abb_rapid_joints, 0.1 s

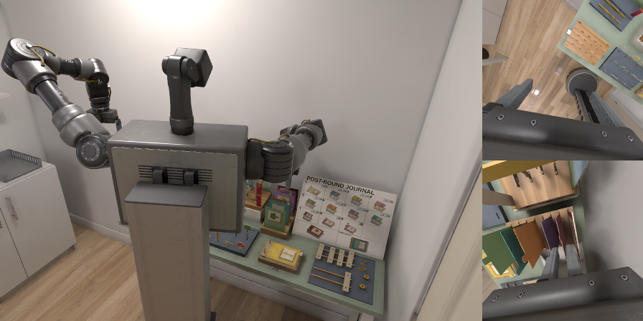R joints 86 29 -115 55 -65 12 -131, 630 -370 991, 0 0 -100, 94 -33 0, 15. L joints -24 133 24 117 -65 31 142, 425 436 1292, 0 0 -100, 0 -100 0, 110. Torso joints 918. Base. Camera -719 -216 1797, 89 6 -45, 8 -100 3
T_ROB_R: MoveAbsJ [85.7,28.6,-115.2,54.8,-65.1,12.3,-130.7], vmax, fine, tool0;
T_ROB_R: g_MoveTo 15.1;
T_ROB_L: MoveAbsJ [-23.7,132.8,24.0,116.9,-64.9,30.8,141.9], vmax, fine, tool0;
T_ROB_L: g_MoveTo 110.0;
Set_torso [917.9];
Set_base [0.0,0.0,0.0];

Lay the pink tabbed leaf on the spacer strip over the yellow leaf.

T_ROB_R: MoveAbsJ [85.0,28.2,-115.3,53.9,-64.4,12.3,-131.0], vmax, fine, tool0;
Set_base [0.2,0.0,0.0];
